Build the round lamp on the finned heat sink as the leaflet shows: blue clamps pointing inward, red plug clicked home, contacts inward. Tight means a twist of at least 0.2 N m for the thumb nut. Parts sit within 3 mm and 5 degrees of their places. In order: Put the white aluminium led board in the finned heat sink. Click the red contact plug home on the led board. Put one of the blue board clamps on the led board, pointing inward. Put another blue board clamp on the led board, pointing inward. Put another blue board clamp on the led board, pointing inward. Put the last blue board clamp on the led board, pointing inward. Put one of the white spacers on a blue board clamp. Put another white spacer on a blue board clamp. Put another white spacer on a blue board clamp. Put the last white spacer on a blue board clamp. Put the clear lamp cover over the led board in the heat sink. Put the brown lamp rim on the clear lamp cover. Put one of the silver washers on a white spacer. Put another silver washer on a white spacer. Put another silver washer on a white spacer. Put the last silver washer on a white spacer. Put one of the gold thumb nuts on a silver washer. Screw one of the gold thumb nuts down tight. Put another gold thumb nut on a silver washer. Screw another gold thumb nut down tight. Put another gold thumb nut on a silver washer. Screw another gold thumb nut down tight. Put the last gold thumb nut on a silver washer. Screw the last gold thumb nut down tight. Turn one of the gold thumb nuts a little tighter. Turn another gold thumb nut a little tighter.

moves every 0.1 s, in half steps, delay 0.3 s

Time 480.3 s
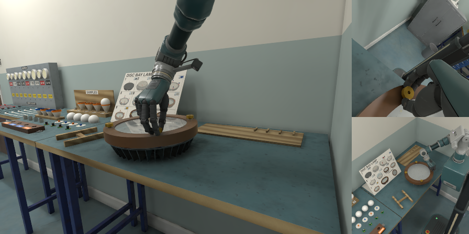C511 R485537387499600499435498424018t514530624i524563626m506563625r490540563l479539557e513453339

R498500498500614500500l500500498
R496500496500612498500r500501497
R496500496500610498500t503511497i498492498l500501498
R496500498502598500500
R496500498502584500500
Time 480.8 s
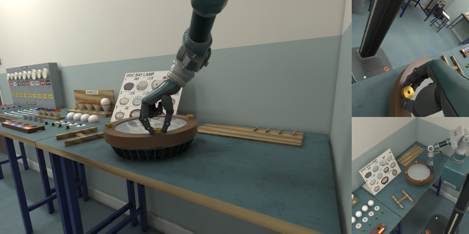C511 R485537387499600498402499519017t514531624i525563626m506563625r490540559l479539553e512449317

R496500498500570498500r500501499l500501499
R496500498500558498500
R496500498500548498500
R496500498500544500500t503510498i499493498m500496499r499501499l500501499
R496500498500540500500t503509498
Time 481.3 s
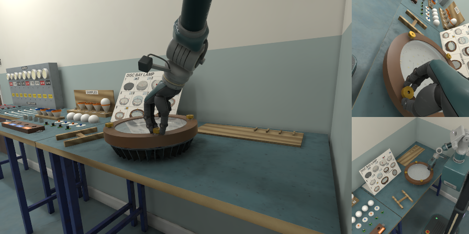C511 R485537387499600499441500580017t514531624i524563626m506563625r490541557l478541551e509443303

R494500498500536500500t503510498r499501499
R494502498500534500500t503511497i498492497
R494500500500534500500t503510498i498493498r500501500
R494500500500534500500t503511497i498492498
R494500500500536498500t504512497
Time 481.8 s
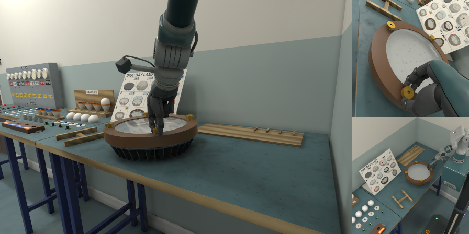C511 R485537387498600499473500596018t514530624i524563626m506563625r490542556l478542550e508441300

R494500500500538498500
R496500500500542500500
R496500500498546500500
R496500502498552500500e503516514
R496500502500564500500
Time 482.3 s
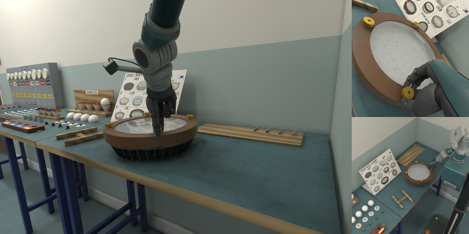C511 R485537387499600499507501600018t514530624i524563626m506563625r490543556l478542550e507442298

R496500502500576500500
R494500502500588498500
R496500502498596498500
R496500504498598500500e500574568
R496500504498598500500
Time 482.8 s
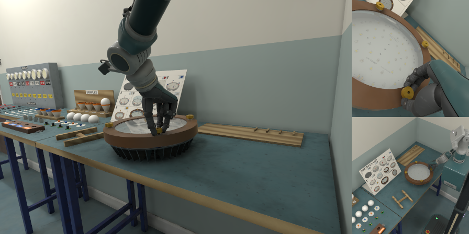C511 R485537387499600500564501577018t515530625i524563626m506562625r490543556l478542550e508451304

R496500504498600500500
R496500504498594500500e484564567
R496500504498558498500
hold
R496498502498504500500
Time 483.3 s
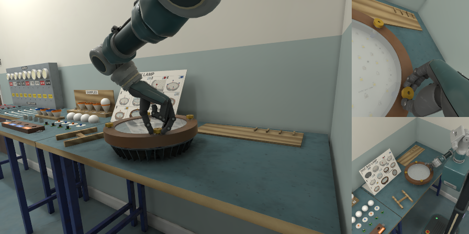C511 R485537387498600500600502498018t514530625i523563626m506562625r490543556l478542550e506470322

hold
hold
R496498502500496502500t503509497i499494498m500497499
R496496500500484502500t501503499i500498499m500499499
R496496500500446500500t500499500i500501500m500501500
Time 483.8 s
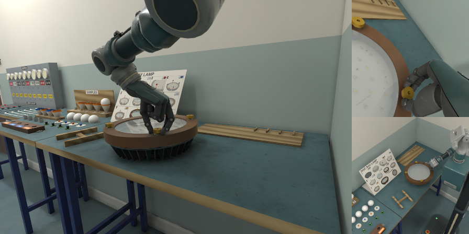C511 R485537387500600499599500488018t514530625i523563626m506562625r490543556l478542550e505472324

R496498500500408500500t500499500i500501500
R496498500500390500500t500498500i500502500m500502500
R496498498500388500500t500498500i500502500m500502500
R496498498500388502500t500495500i500506500m500505500r500499501l500499501
R498498498500392502500t500495500m500506500r500500503l501497503
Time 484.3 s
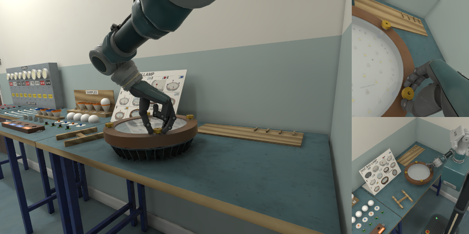C511 R484537387499600499589501545022t514528624i524565626m506565626r490543556l478542550e508460312

R500500498500406500500t501497500m500504500r500499504l500499504
R500500498502420500500r500497504l501498504
R498500500502436502500r500498506l501499505
R500498500502450502500l501499504
R500498500500460500500l500500503
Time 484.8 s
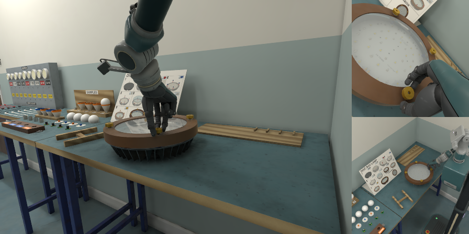C511 R484537386499600498519502598032t515523624i524571626m506570626r490541560l478540554e507443299

R498500500500464500500r500500502
R496500500500464500500l500500501
R498500500500464500500
R498498500500466500500r500500501
R496498500500466500500
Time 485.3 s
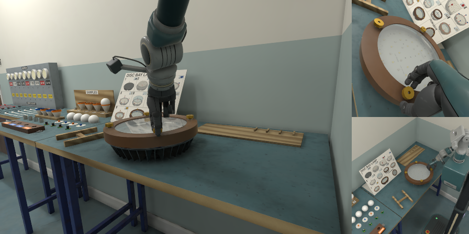C511 R485537387499600498480501598032t515523624i524571626m506570626r490540565l478539559e508441299

R496500500500462500500
R494500500500456500500
R496498502500446500500e510506527
R496498502500432502500
R496498502502414502500
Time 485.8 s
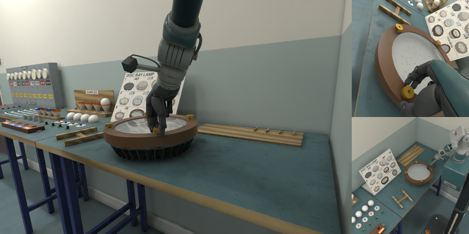C511 R485537386499600498448501585032t515523624i524571626m506570626r490540566l478539559e509442302

R494500500502398502500
R496500500500390500500
R496498502500388500500e513528587
R498498502500388500500
R498500500500386500500e504518588
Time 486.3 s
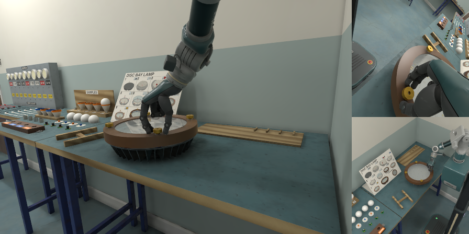C511 R485537387498600499400498509032t515523624i524571626m506570626r490540566l478539559e512448317

R498500500500386498500
R498498500500386498500e497508580
R496500500500386498500
R496500500500386498500e494500562
R498500500500388498500
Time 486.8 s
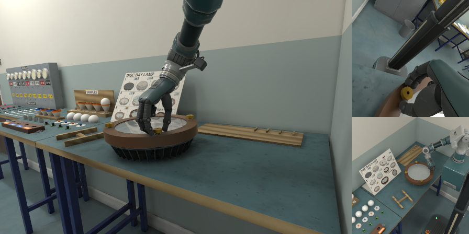C511 R485537387498600499434498425032t515523624i524571626m506570626r490540566l478539559e513452339

R498500500500396498500
R498500500500434500500
R498498500500474500500
hold
R496500500
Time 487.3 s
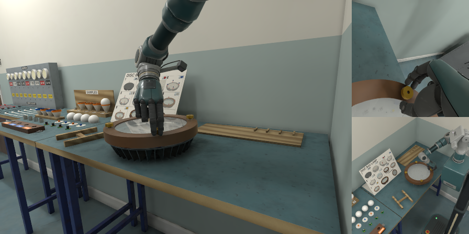C511 R485537387498600498519498402032t515523624i524571626m506570626r490540566l478539559e512452351

hold
hold
Rt500505500i500493500m500495500
hold
Rt500505500i500493500m500494500
Rt500505500i500497499m500494500
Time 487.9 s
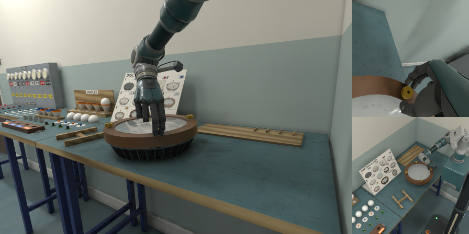C511 R485537387499600498521498402032t515523624i524571626m506570626r490540566l478539559e512452351

R496500500t500504500i500498499m500494500
Rt500504500m500497500
Rt500503499i499495499m500498499
R498500500t500507498i499492499m500497498r500500498l501501499
Rt501511497i499490498m500494497r500500497l501501497
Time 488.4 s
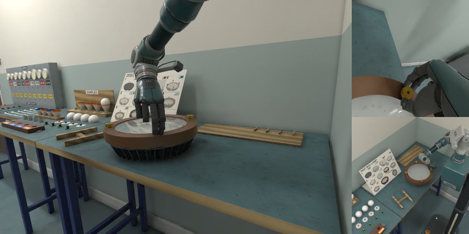C511 R484537387499600498521498402019t515530625i524565626m506563626r490540566l478539559e512452351

hold
R498500500500502498500t501510497r500500497
R498500502500506498500r500500497l500500498
R498500502500514500500l500500498e502494498
R498500500502524500500r500500497l500500498
R498500500502550500500l500501498
R498500500500584500500t503510497r500501497l500501498
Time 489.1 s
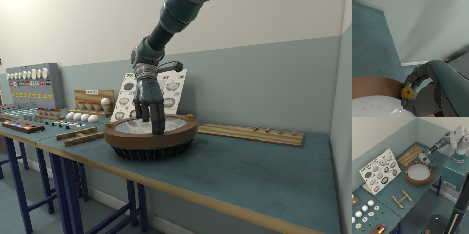C511 R485537387499600498517498402017t515531624i525564626m506562625r490540562l479540555e512452351

R500502500500608500500
R500502498500616500500r500501498l500501498e508496440
R498502496500616498500
R498502498500616498500
R498502496500616500500i498493498m500496498r500501499
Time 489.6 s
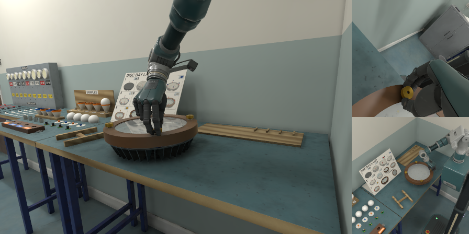C511 R485537387499600499451498413017t514530624i525563626m506562625r490541558l478541553e513452341

R498502496500616500500e496482410
R496502496500614498500
R496502496500614498500t505512497i499494498r499501499
R496502496502606500500
R496500496502590500500t507511497
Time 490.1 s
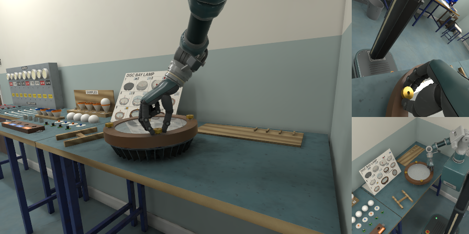C511 R485537387499600498400499502017t513530624i524562626m506562625r490542557l478542551e513448319

R494500496500574498500
R494502498500562498500t509511497m499494498
R494502496500554500500
R494500496500546500500
R492500498500540498500
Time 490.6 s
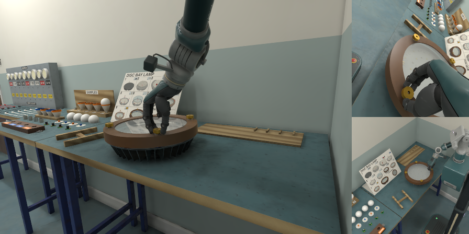C511 R485537387499600498435501576017t511530624i524562625m507563625r489543556l478542551e509443304

R494500498500536498500
R496500500500534500500
R496500500500532500500
R496500500500530500500
R498500500500530500500
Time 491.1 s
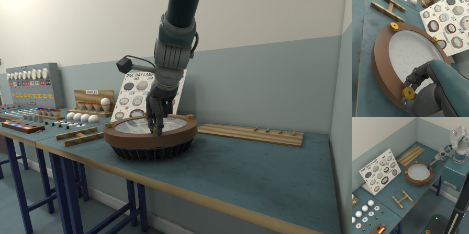C511 R484537387499600498469501595017t515531624i525561625m506564625r489543556l478542551e508441300

R500500500500530500500
R500500500500528498500t500509498m500491497
R502500500498530498500
R502500500498532500500
R502500498500534500500
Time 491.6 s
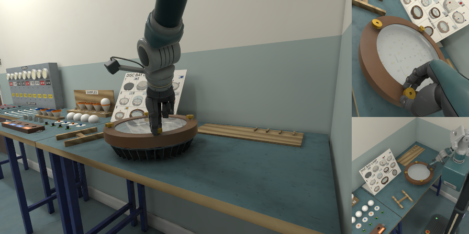C511 R483537387498600499495501600015t519532623i524559625m506564625r489543556l478542551e507442299

R502502498500536498500t500509498i499498500
R502502498498540498500
R502500498498544500500e505510514
R502502498498552500500
R502502498498560498500t504511497i499499499m499491497
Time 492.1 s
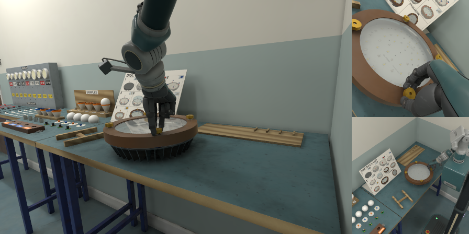C511 R483537387498600499528501596016t516531624i524560625m506565626r489543556l478542551e507444300

R500502498498566498500t504511497m499490496
R498502498498570498500
R500502498498570498500t501511497i499497499m500489496
R498500496498570500500
R498500498498568500500
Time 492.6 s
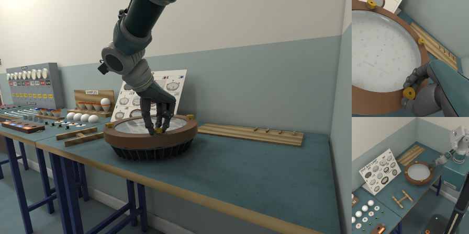C511 R484537388498600500569502572016t517532624i524560625m506564626r489543556l478542551e508453308

R496500498498568500500m499491497e495546554
R496500496498568500500
R496502498498568500500t506512497m499490496
R496502498498554500500
R496500496498528500500t509512497
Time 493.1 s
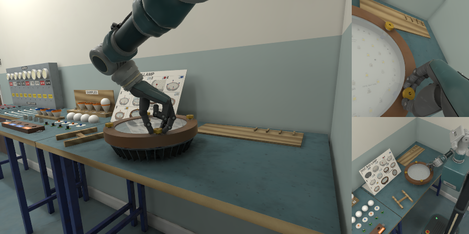C511 R484537388498600500599502511017t512531624i524561625m506565626r489543556l478542551e507467320

hold
Rt501510497m500488495
hold
Rt500505499i500499500m500494498
Rt501500500i500501500m500500501
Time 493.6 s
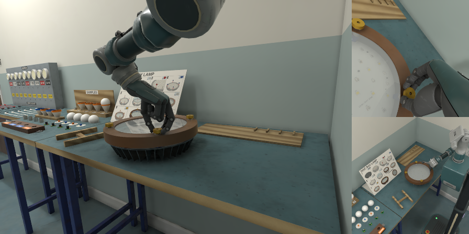C511 R484537388499600500599501486014t519533624i524559625m506565626r489543556l478542551e505472325

Rt500499500m500501500
Rt500499500i500503500m500502500
Rt500498500i500502500m500503500
Rt500498500i500503500m500503500
Rt498493500i500509500m500507500r500500503l501498502
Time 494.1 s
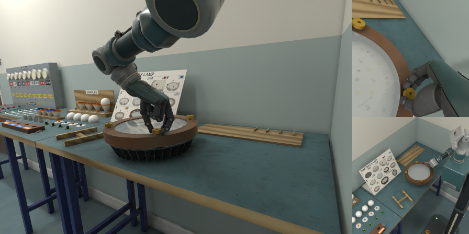C511 R484537387499600500599501486018t518531624i524561625m506566626r489543556l478542551e505472325

Rm500507499r500499504l501497503
R498492502t497495500m500506499r500498507l500498505
R498476502500498500500
R496470500500488500500i499500500m500499500r500500504l500500502
R496480500500468500500m500497500r500500502l501500502
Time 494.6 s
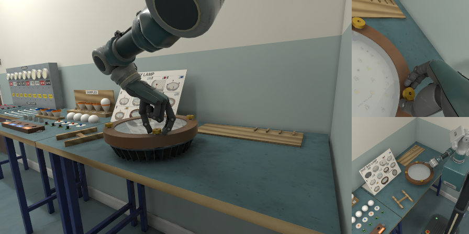C511 R484537387499600499599501486032t517524624i524570625m506573625r490542559l479539553e505472325

R498492500500446500500r500500502
R500496500500428500500l501500502
R498496500502416500500r500500502
R496496498502410500500l500500502
R496496498502408500500
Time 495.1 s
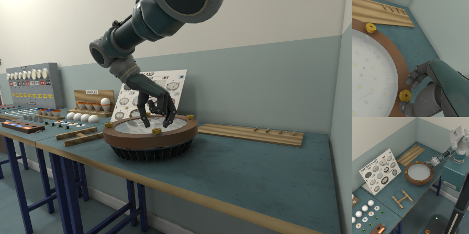C511 R484532387498600499599502515033t515523624i523571625m506571625r490541565l479539558e508463317

R498496498502408502500
R498496500500408502500
R498496500500410502500
R498496500502420500500
R498496500502436500500
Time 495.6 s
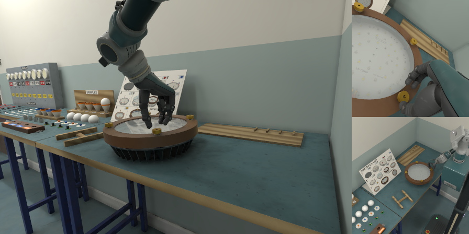C511 R484532387498600498555503583033t515523624i523571625m506571625r490541566l478539560e508445301

R498496500502448502500
R498496500502452502500
R500498500502454500500
R498498500500454500500
R496498500500454500500
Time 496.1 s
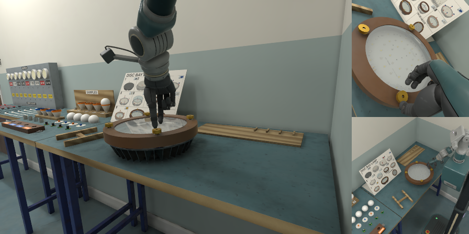C511 R484531387498600498495502600033t515523624i523571625m506571625r490541566l478539560e507439297

R496498502500452500500
R496498500500446500500
R494496500500436500500
R494496502502428502500e514514535
R494496502502426502500
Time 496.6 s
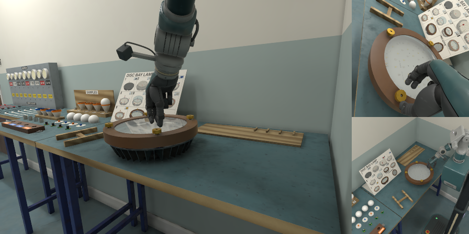C511 R485531387499600498453501588033t515523624i523571625m506571625r490541566l478539560e508440299

R496494502502428500500
R496496498500442500500
R498498498500460500500
R496498498500480500500
R496498500
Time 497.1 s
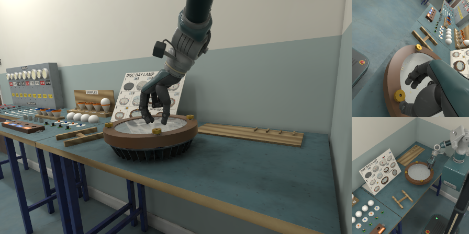C511 R484530387499600499410499543033t515523624i523571625m506571625r490541566l478539560e511445310

hold
hold
R498500500t499499500i500502501m500499500
Rt499492501i499511502m500492496
Rt500479502i496523502m499478479
Rt500470499i494527499m500473459
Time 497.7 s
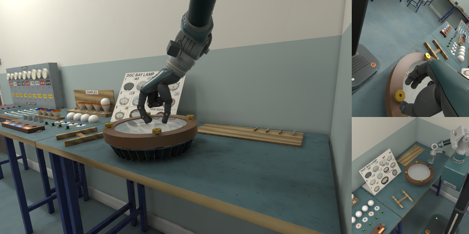C511 R484530387498600498405499531033t515523624i523571625m506571625r490541566l478539560e511446311

Rt500473497i494524496m501482459
Rt500484497i495513497
Ri497506498m500500488
Rm500500495
hold
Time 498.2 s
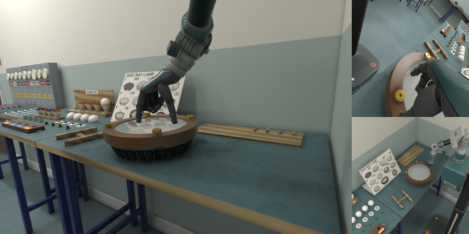C511 R484530387498600498405499531069t515490624i516604624m506543580r490541566l478539560e511446311

Rm500500499
hold
Rt500503501i500498501
R498492500500492500500t500510501i500488502
R498482500500484500500t500515501i500483502
R496482500500464500500t500513500
R496494500500440498500t500511500i500490500
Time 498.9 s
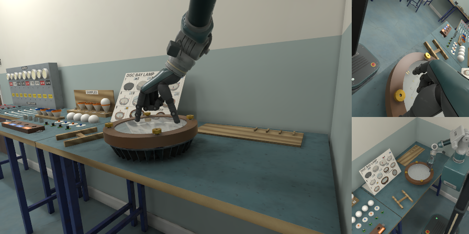C511 R484530387498600498405499530069t515489624i515604624m506543575r490541566l478539560e511446312

R496502502500424500500t500511500i500490500e510518565
R498504502500416500500t500515500i500490500
R498504500500412500500t500512500i500490500
R496506498500410500500t500501500i500499500
R496504498500410500500t500504499i500493499m500500498r500500498l501500499
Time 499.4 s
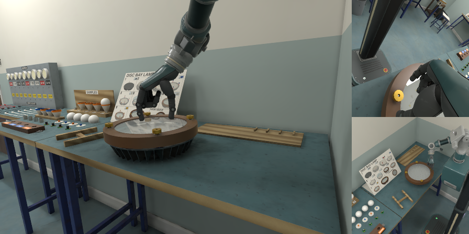C511 R484528387499600499402498482038t515510625i515582626m506543575r490541566l478539560e513449324

R496504498500412498500t500501500i500496500m500501500r500499500l501500500e498508560
R496506500500412498500t500503500i500496500
R496504500500412500500i500497500m500500501
R496504500500418500500t501507499i501492498m500500498r500500498l500501499
R498504500500426498500t500502500i500500499m500499500r500501500l500501500e498496530
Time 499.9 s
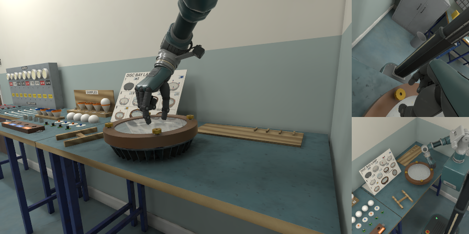C511 R485529387499600499447499415025t515519624i515573626m506543574r490540566l479539559e513453340

R498504500500440498500i500502500m500500501
R496500500500456500500i499504501m500500501r500500501l500500501e501484520
R496500498500474500500
R498500500500490500500e501488508
hold
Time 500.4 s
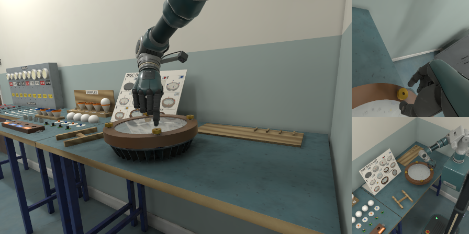C511 R484530387499600499515499401021t515522624i515573625m506543574r490541566l479540560e512452348

hold
R496500498
R496512496
R496524494
R496528496
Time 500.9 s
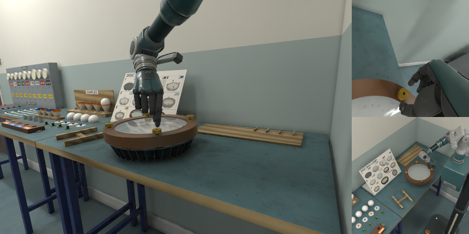C511 R485531387499600499520499402022t515521624i515573625m506543574r490540566l478539560e513450349

R496522498
R496512498
hold
R498500500
hold
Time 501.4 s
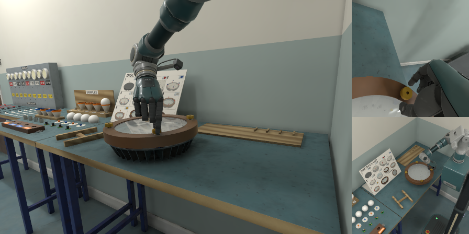C511 R484536386499600499520499402022t515521624i515573625m506543574r490540566l478539560e512453349

Rt500503500i500497500
Rt500506500i500495500
R500498502i500495500
Rt500505500i500495500
Rt500504500i500495500
Rt500504500i500494500
Rt500504500i500499500
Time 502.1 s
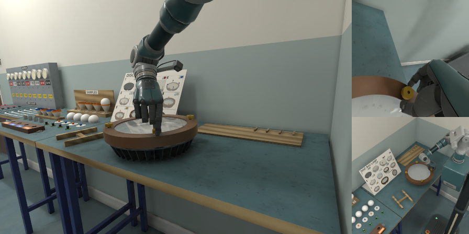C511 R485536387499600499520499402014t515527624i515568626m506543574r490540566l478539560e512453349

Rt500504500
Rt500506498i501490497
Rt502520493i504474491m500500498r500500497l501500498
Rt504533484i507461482m500500497
Rt505537481i508458478m500500497r500500497l501500497
Rt505537481m500500497r500500497l501500497
Rm500500497r500500497
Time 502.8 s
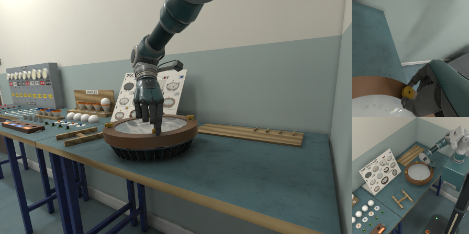C511 R485537387499600499520499402007t515532624i515565626m506543573r490540565l479539559e512453349

Rm500500497r500500497l500500498
Rm500500497r500500497l500500498
hold
Rm500500497r500501497l500501498
hold
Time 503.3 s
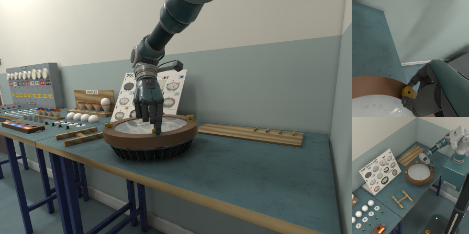C511 R485537387499600499520499402006t515533624i516565625m506544567r490540560l479540554e512453349

R498500500500502500500m500500497l500501498
R498502498500516500500
R498504498500530500500m500501498r500501499l500501499
R496504498500536500500
R496502498500536500500
R494502498500524500500t509537481r499501499
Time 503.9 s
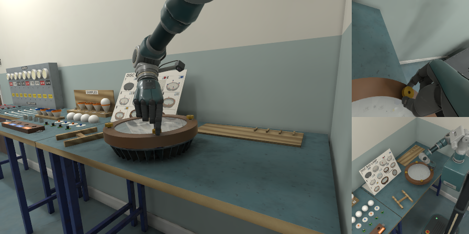C511 R485537387499600499509499400006t513533624i516565625m506544564r490541557l478541552e512454348

hold
hold
R494504498500510500500t512537481i507460479r500501499
R494504498500522500500
R494504498500526500500
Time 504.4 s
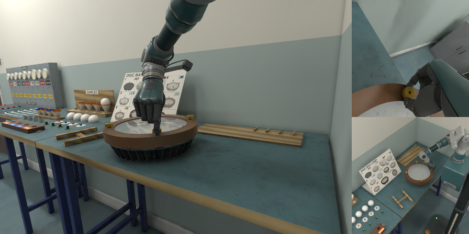C511 R485537387499600499492499400007t510533623i517565625m506545563r490542556l478542551e512454347

R494502498500524502500t514537481
R492502498500516502500
Rt516537480i507461479
hold
hold
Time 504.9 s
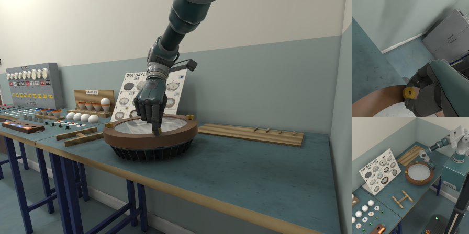C511 R485537386499600498474498403007t509533623i517564625m506545563r490543556l478542551e512454345

R492504499502512500500t517538480
R494504498502524500500
R494504498500528500500
R494502500500526500500e503494490
R494502500500516500500
